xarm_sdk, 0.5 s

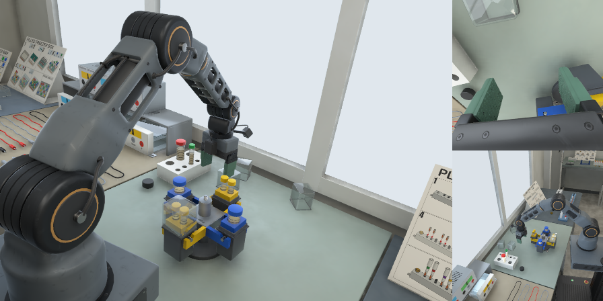R 587 -16 127, -1 1 -100, -29 -96 0, 80. Base. Camera -191 -369 591, 83 35 -43, 43 -90 9
arm.set_servo_cartesian([587.0, -16.1, 127.4, -179.9, 0.6, -17.1])
arm.set_gripper_position(726)
base.move(0.0, 0.0, 0.0)

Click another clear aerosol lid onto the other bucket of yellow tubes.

arm.set_servo_cartesian([605.5, -13.1, 102.0, -179.7, 0.1, -17.1])
base.move(0.1, 0.0, 0.0)
